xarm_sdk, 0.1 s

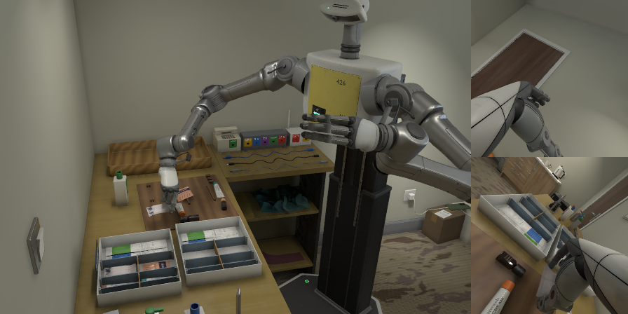R 599 -333 82, 15 -4 -99, 40 91 3, 39, tips 12 10 134, 17 83 135, 7 48 69, -11 45 61. L 591 326 610, 54 -84 -2, -79 -50 -35, 104, tips 9 10 133, 25 -112 135, 7 -113 135, -11 -113 131. Base. Camera 1276 918 930, -57 -71 -41, -79 62 1
right.set_servo_cartesian([599.3, -333.3, 82.4, 178.5, 8.7, 155.9])
right.set_gripper_position(323)
right.move_thumb(11.9, 9.9, 134.1)
right.move_index(16.7, 83.5, 135.1)
right.move_middle(7.0, 47.6, 68.8)
right.move_ring(-10.8, 45.4, 60.7)
left.set_servo_cartesian([590.9, 325.6, 610.3, -92.5, -69.3, -145.2])
left.set_gripper_position(850)
left.move_thumb(8.8, 9.9, 133.1)
left.move_index(24.9, -112.5, 134.8)
left.move_middle(6.5, -112.5, 135.3)
left.move_ring(-11.4, -113.2, 131.3)
base.move(0.0, 0.0, 0.0)

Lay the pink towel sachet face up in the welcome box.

right.set_servo_cartesian([602.7, -286.5, 98.1, 178.6, 2.9, 155.4])
right.set_gripper_position(203)
right.move_thumb(11.4, 17.8, 134.1)
right.move_index(17.2, 76.8, 134.3)
right.move_middle(7.0, 48.1, 68.2)
right.move_ring(-10.8, 46.5, 60.2)
left.set_servo_cartesian([591.5, 325.8, 609.9, -92.6, -69.3, -145.1])
